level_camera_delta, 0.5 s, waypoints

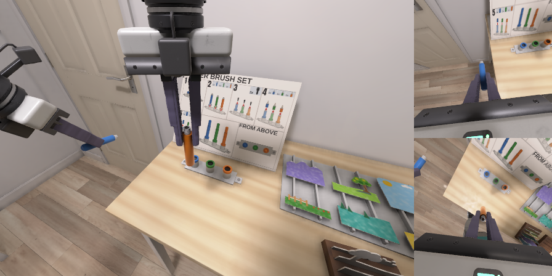R -36 174 224, 0 100 0, 100 0 3, 18. L -304 256 316, 19 87 46, 92 0 -39, 18. Base. Head -12 38. Camera 1271, 0 62 79, 100 0 0

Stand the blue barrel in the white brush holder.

R499500499500500500495 L498499499500500500496 B510500449
